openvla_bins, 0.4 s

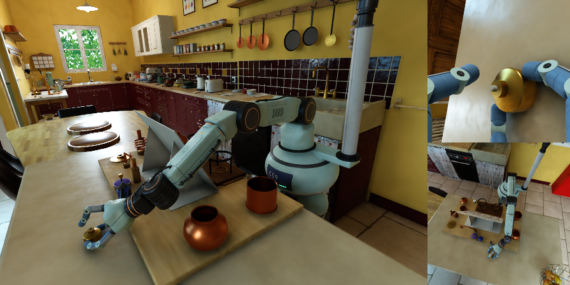R -351 253 650, -85 49 20, 53 80 28, 51, tips 0 -31 147, 31 18 147, -29 17 147. Base. Camera 477, -4 -94 -34

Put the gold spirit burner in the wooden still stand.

128 128 128 128 128 128 83 128 133 128 128 128 127 128 128 128 128 128 128
